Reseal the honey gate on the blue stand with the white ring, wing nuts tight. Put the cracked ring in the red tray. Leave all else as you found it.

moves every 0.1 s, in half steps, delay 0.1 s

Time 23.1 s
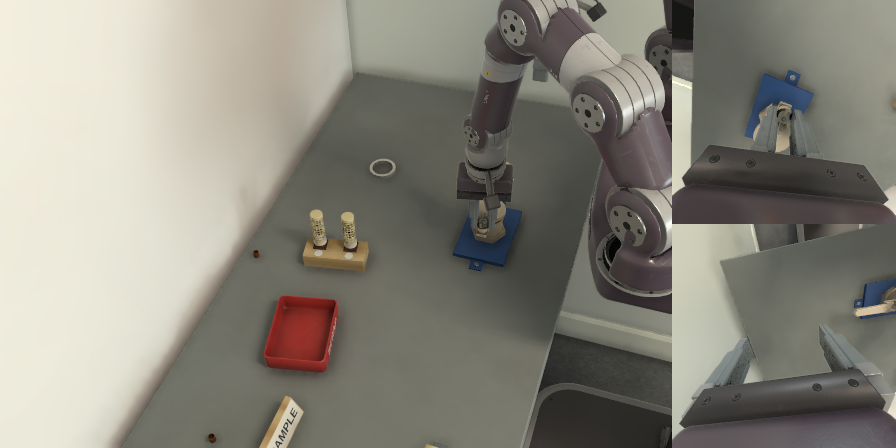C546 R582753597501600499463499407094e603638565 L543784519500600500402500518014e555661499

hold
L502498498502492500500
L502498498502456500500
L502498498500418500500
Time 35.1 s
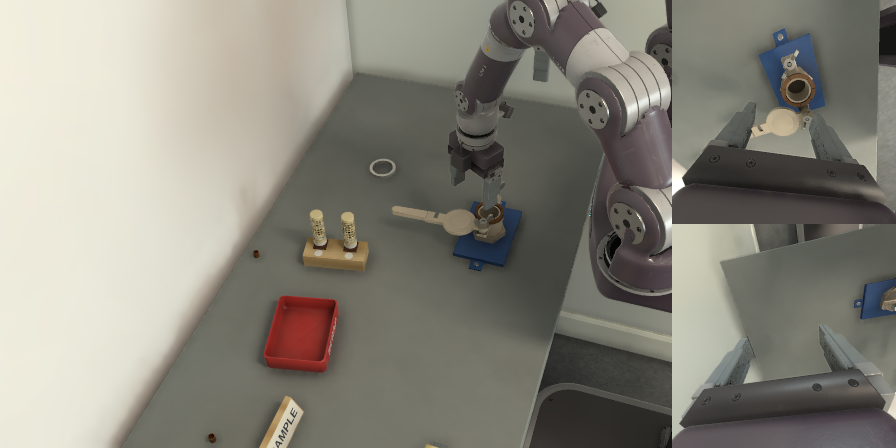C546 R582753597501600499463499407094e603638565 L541775530499600500566500425076e559658499

L520500497500480498500
hold
hold
hold
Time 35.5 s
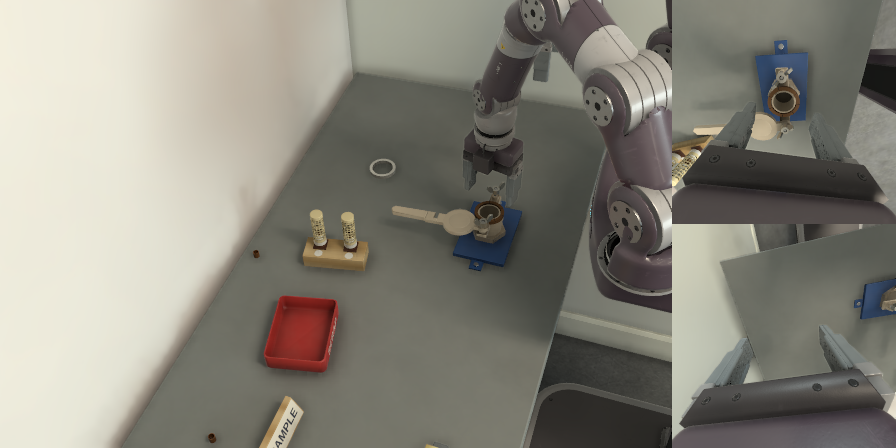C546 R582753597501600499463499407094e603638565 L547776530500600499581500441076e562657500

L502526498502500500500
L502554498
L500560498
L500552496502500502496
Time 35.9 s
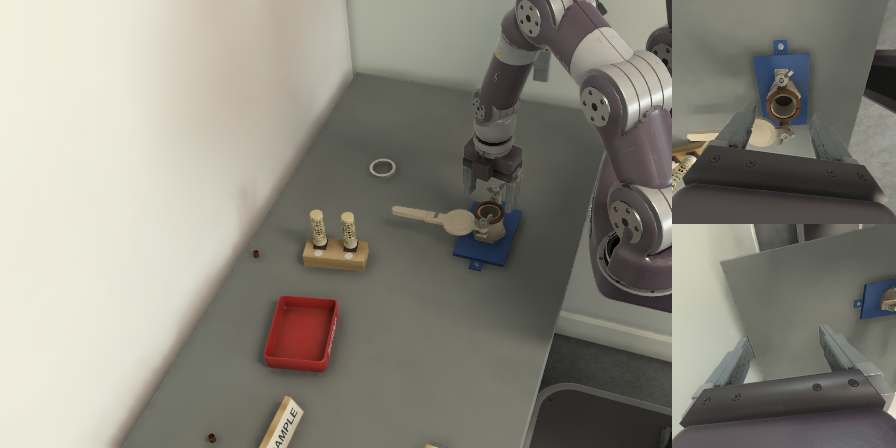C546 R582753597501600499463499407094e603638564 L547782530500600500580500441076e560661502

L502530496
L504508498500500500460
L502500498500500500460
hold
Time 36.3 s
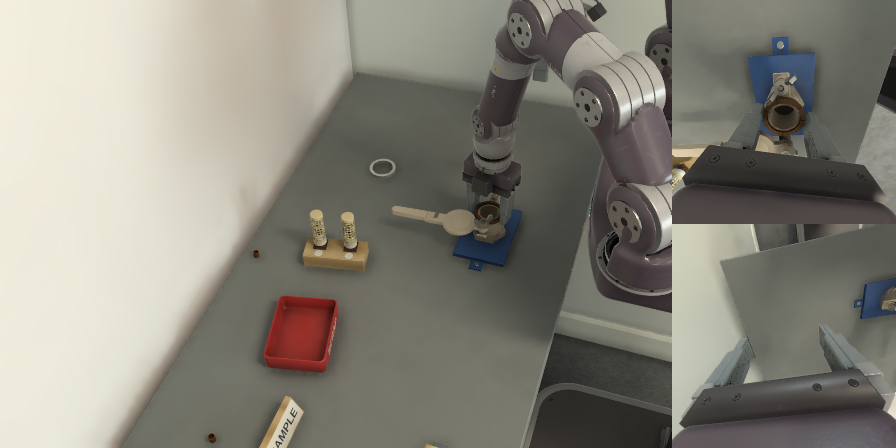C546 R582753597501600499463499407094e603638564 L547789530500600500580500441053e559667505

hold
L502496498
L502488498
L502474498
L502450498
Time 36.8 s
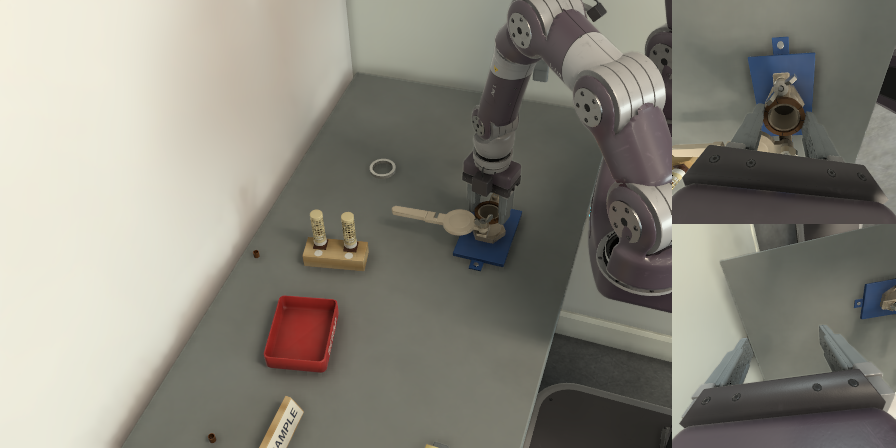C546 R581753597501600499463499407094e603638564 L547789530500600500580500441053e559667505

L498430494
L477426479500504500500
R496500496500502500486 L450428465500508500500
R470504494500510500500 L422456447498514500500
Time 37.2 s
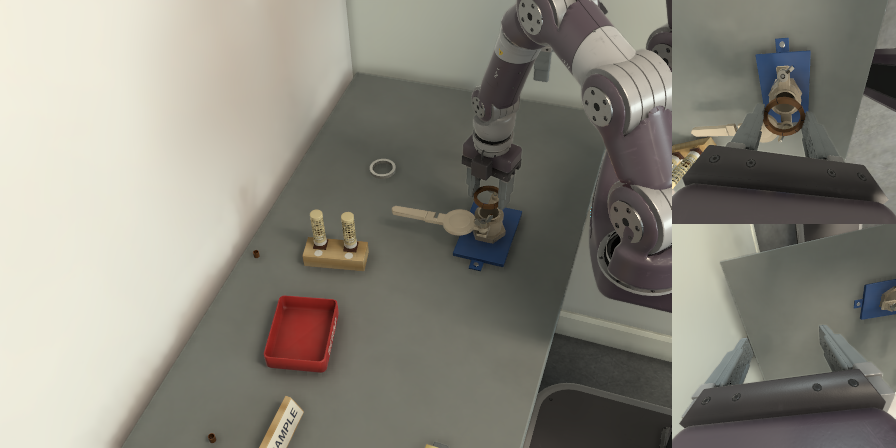C546 R582753597500600499463499407094e603638564 L545776529499600501580501440053e560657499

R441510488500520500500 L402488436498516500500
R411516482500532500500 L393504431498518500500
R390520479500540502500 L393506429498518500500
R382522478500544502500 L393504429498518502500
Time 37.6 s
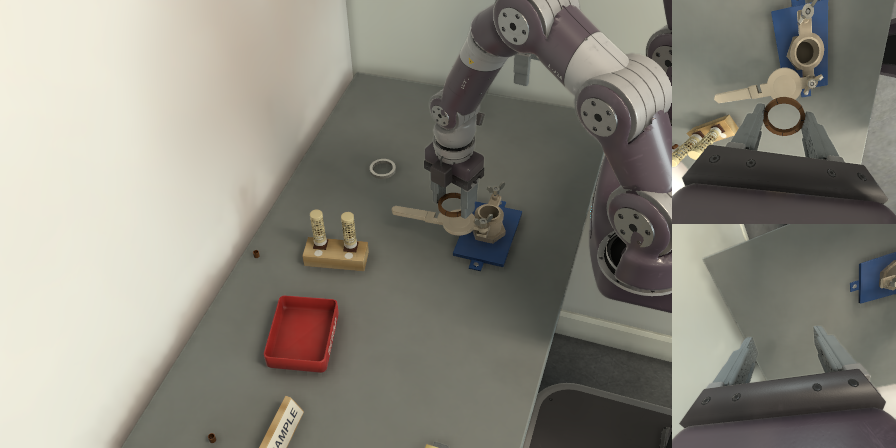C546 R570756595501600499449500414080e596641565 L526771517501600501572500431053e550654489

R380522476500544502500 L395504429498518502500
R380520476500544502500 L395504429498518502500
R380522476500546504500 L395504429498518502500
R380522476500546504500 L395504427498518502500
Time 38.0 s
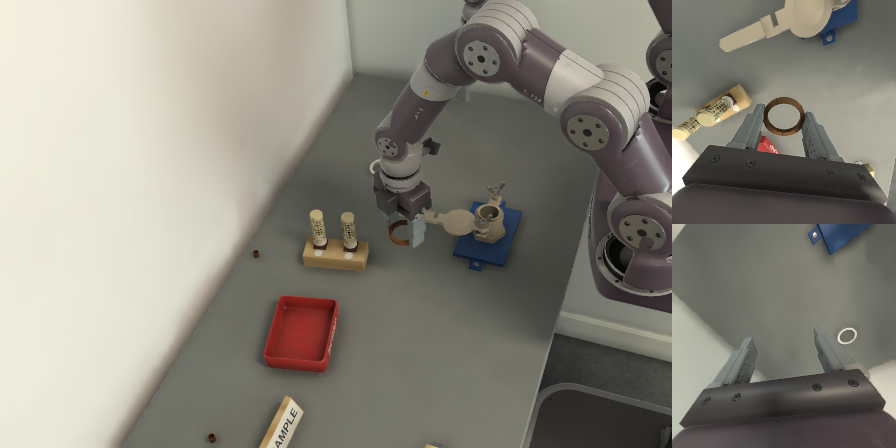C546 R544761590502600499424501435080e580650565 L503772502501600501562500422053e537658479

R380522478500544502500 L395504429500518502500
R380524478500542502500 L395504429500518502500
R384530478500542504500 L397506429498518502500
R401548482500538504500 L399512430498518502500
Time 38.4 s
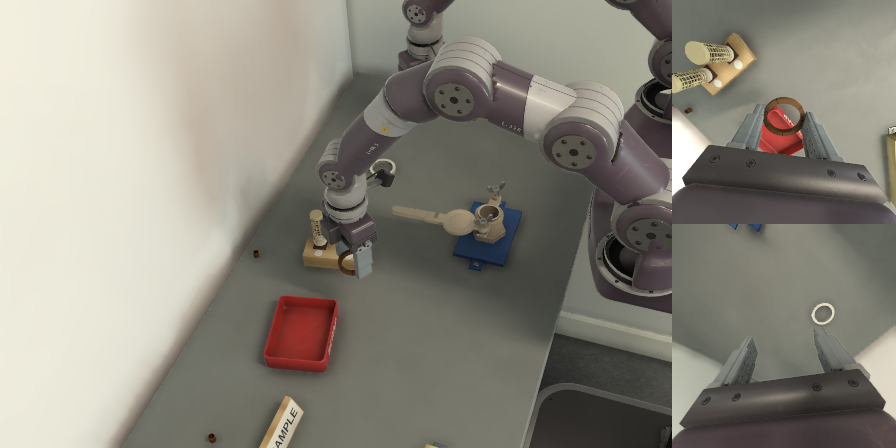C546 R518766586501600500407501463080e565663563 L480773488501600501551501414053e525665469

R421566485500530502500 L406522436498516502500
R447580491500520502500 L424548449498514502500
R472586496500510504500 L447570463500510502500
R490576499500504504500 L473572480
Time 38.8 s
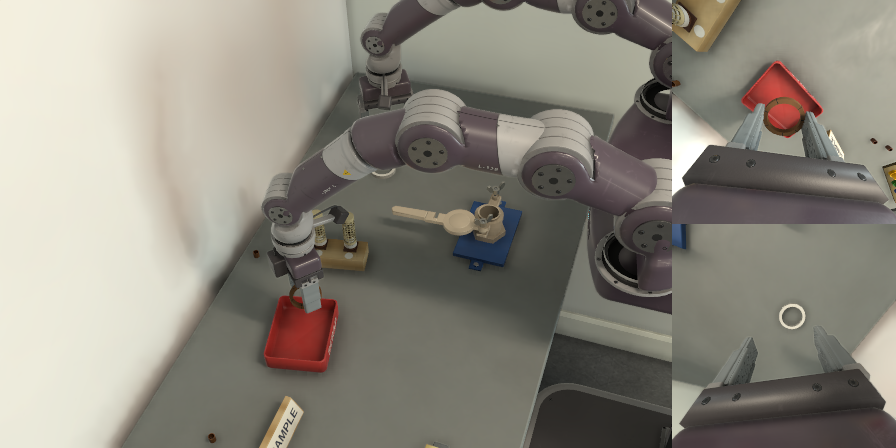C546 R500780582502600500401502485080e553683562 L460778475501600501541500409053e515680462

R500560500 L491558491
R504532502 L502534498498502502500
hold
R502500500 L504500500
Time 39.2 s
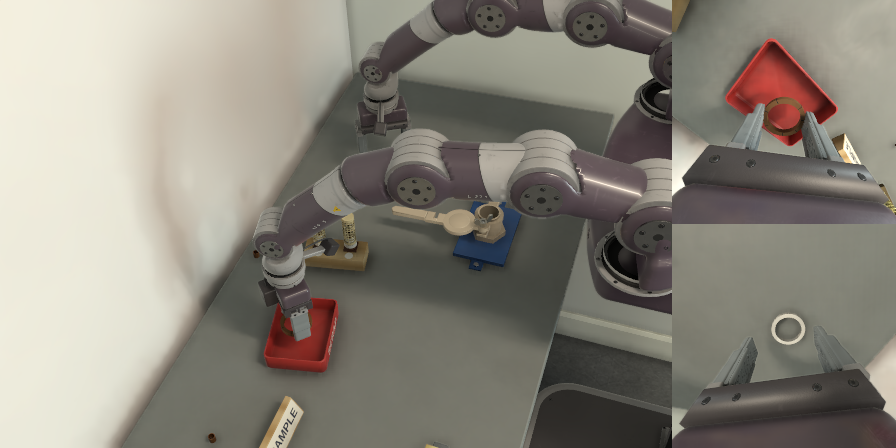C546 R498793582500600500401500487080e551694562 L456791472501600500538500408053e512693461

hold
R502498500
hold
R504496500 L504498502
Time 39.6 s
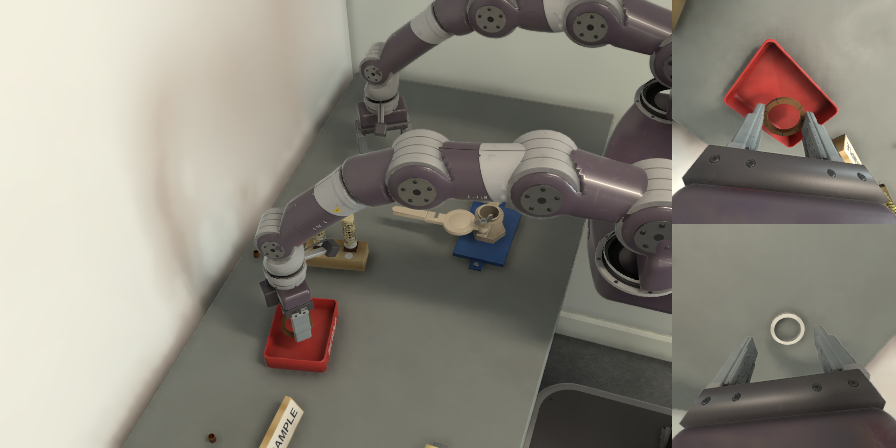C546 R498793582500600500401500487080e551694562 L456791472501600500538500408053e512693461

R506494500
hold
hold
hold
R496520500 L506518506
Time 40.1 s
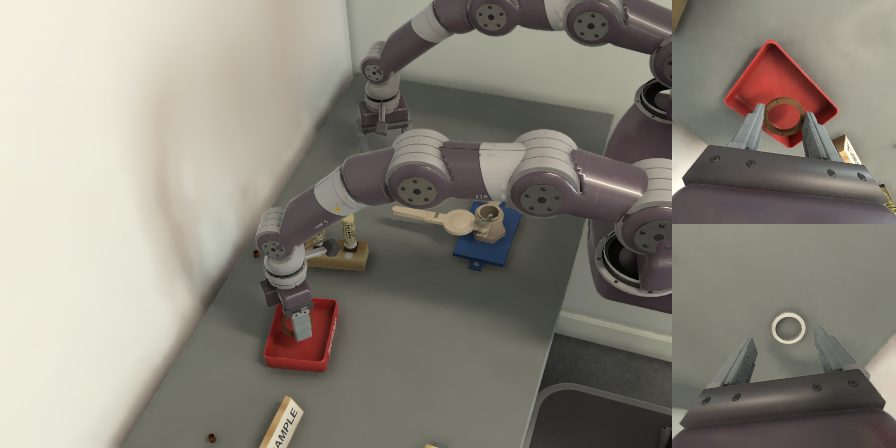C546 R499793582500600500401500487080e551693562 L456791472501600500538500408053e512693461

R490540501 L511540509500502502500
R492548501 L509550507
R498542500500500500494 L502544502
R502524498 L502528500
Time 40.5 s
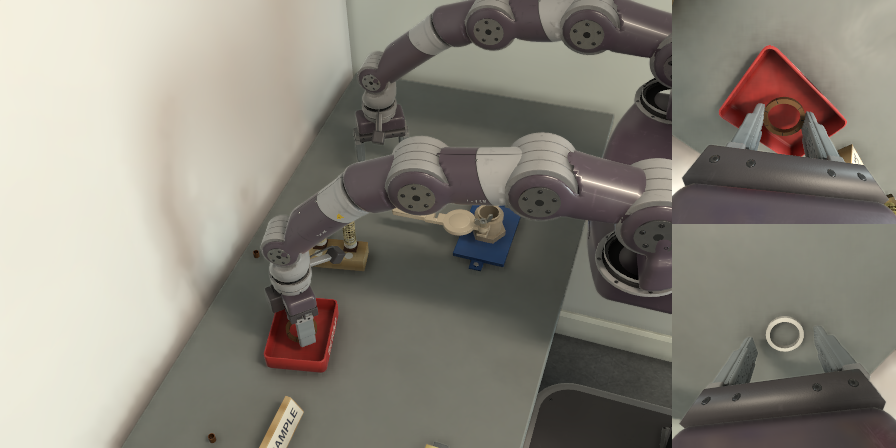C546 R497800582500600500401500487080e550702562 L457798474500600500537500407053e511698462

R502508498500500502460 L504508500500500502511
R504498500500500502460 L504498500
R504498500500500500490
R502498500500500500490
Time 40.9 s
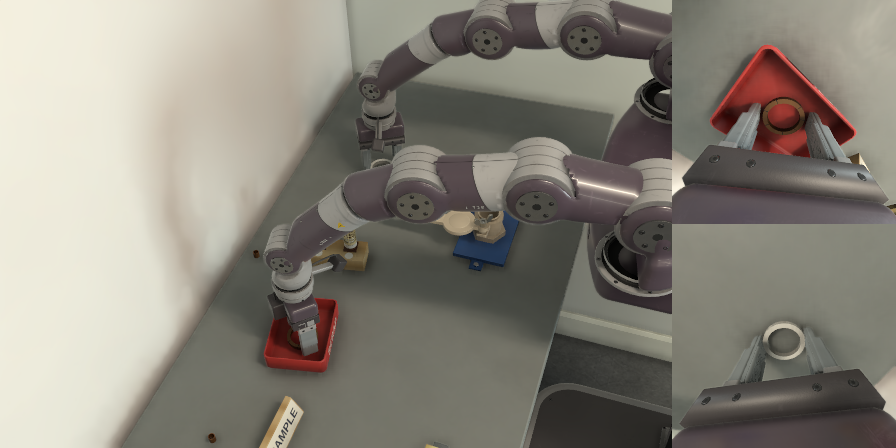C546 R497803582500600500401500487054e550705562 L457802474499600500537500407064e511701462

R502494500500500500490 L502494500
R502466500 L502470498
R504434498 L504442498
R511402491502504500500 L504416500
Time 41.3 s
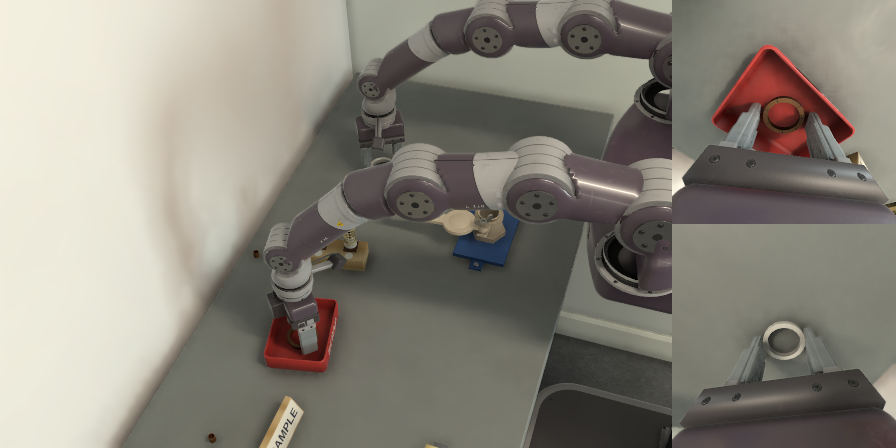C546 R496801582500600500401500487054e550703562 L457800474499600500537500407064e511699462

R521384483502508500500 L504400500
R540386461502516498500 L504390500500504498500
R558404440504524498500 L504392500500514498484
R573436423506532498500 L504402500500540500500
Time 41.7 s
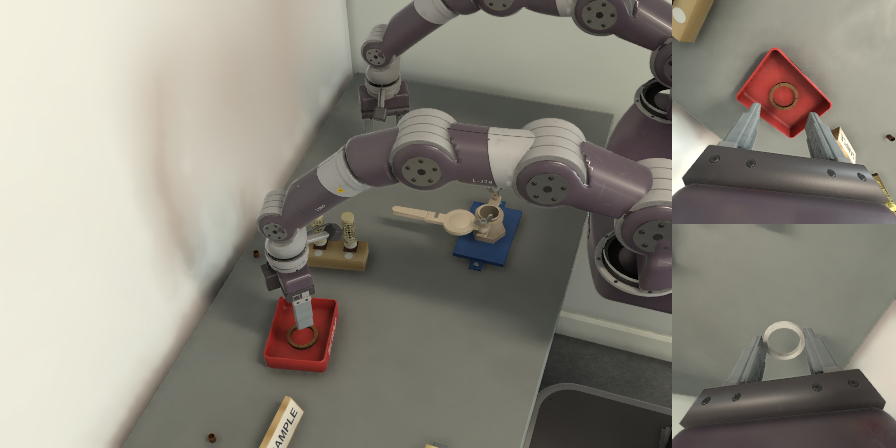C546 R501779578499600502400499494054e554679559 L457780474499600500536500407064e514683461

R584464410508536497500 L508418497500564500500
R590482406508538497500 L508446497500564498500
R592492404506540496500 L508470497500550498500
R592496404506540496500 L504486500500528500500
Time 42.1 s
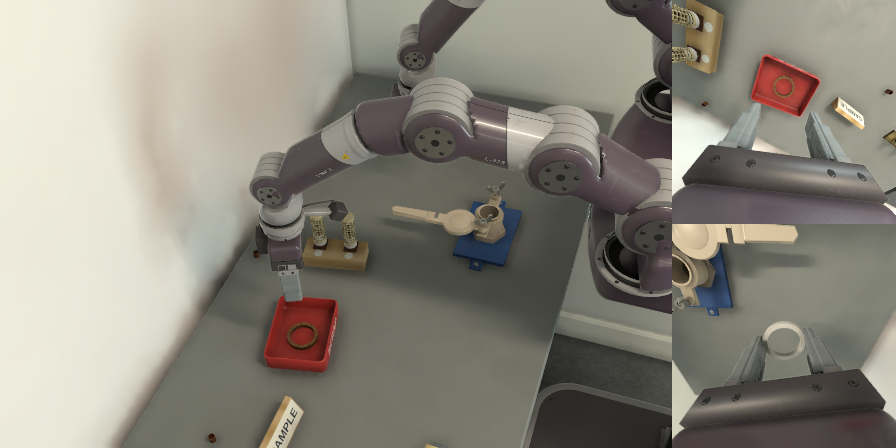C546 R518769560501600508402499519054e563659546 L458763473500600501498501400064e518672460

R594496406508540495500
R594498406506540494500
R588504410506538494500 L504498500
R566520434504528496500
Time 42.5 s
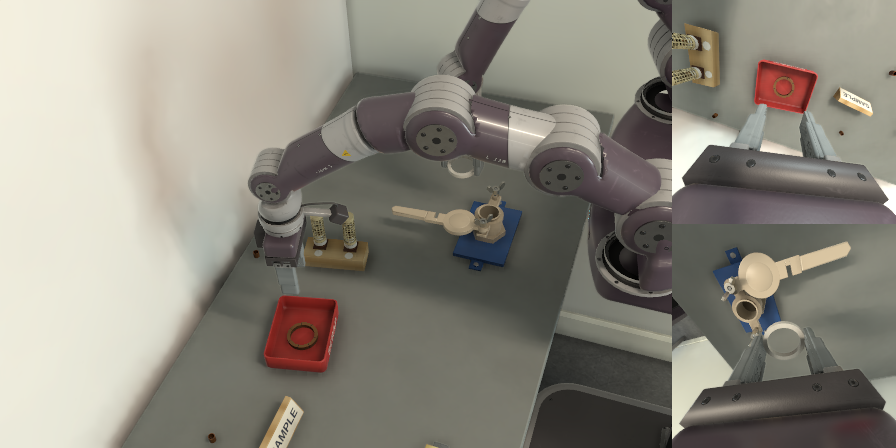C546 R540768537507599513414500550054e572651530 L458761473500600501486501401048e518671460

R542532461502516496500e484514473 Le498504500
R521524483500508498500
hold
hold
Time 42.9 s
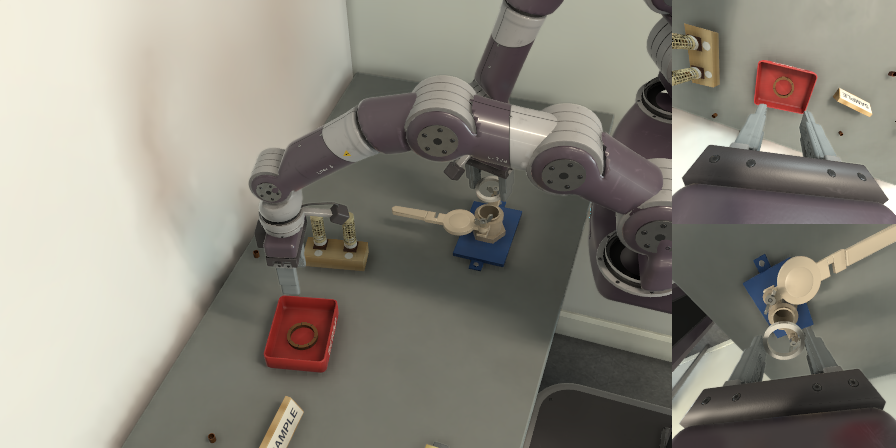C546 R547773530511598514420500560054e570653526 L458761473500600501486501401048e518671460

hold
hold
hold
R500500500
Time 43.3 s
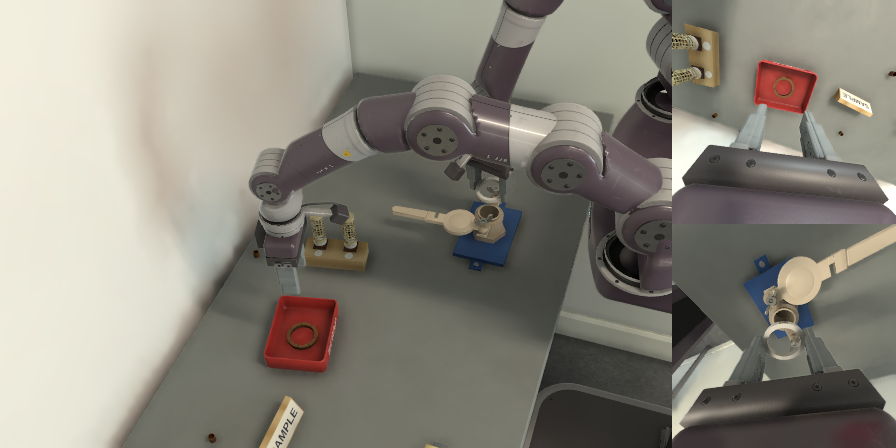C546 R547773530510598514420500560054e570653526 L459761473500600501486501401048e519671460

R500502500
hold
hold
hold
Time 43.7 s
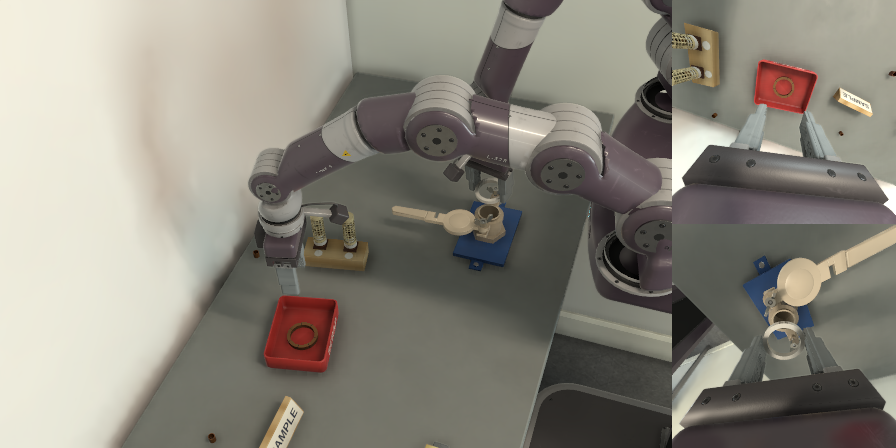C546 R547774530510598514420500559054e570653526 L458761473500600501486501401048e519671460

R504518502
R504536504498500500500
R502544504
R500542502
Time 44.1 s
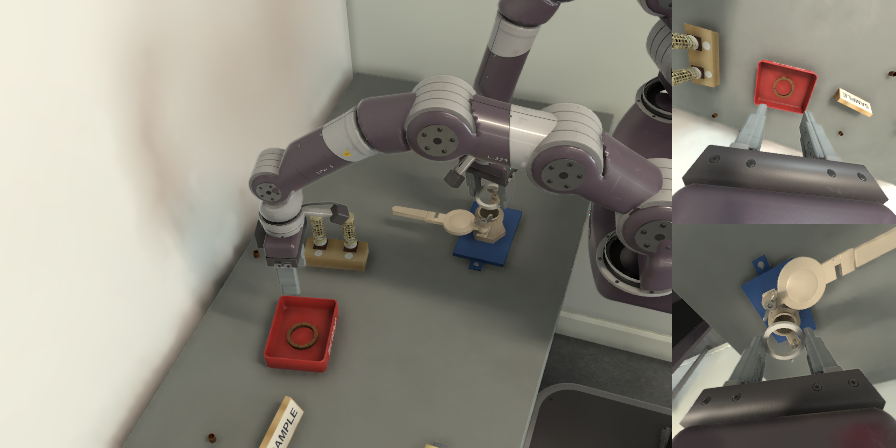C546 R547779530511599513420501559054e568656526 L459761473500600501486501401048e519671460

R500534498
R500524496
R502516498
R504508502
